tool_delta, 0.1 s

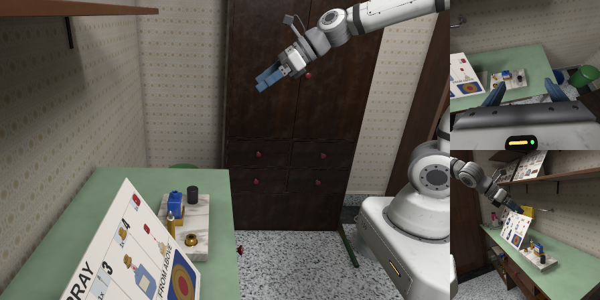R 104 167 830, -75 65 9, 9 -3 100, 83. Camera 573, 2 41 91, 100 -4 0

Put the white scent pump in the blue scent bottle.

R495463547507494492460
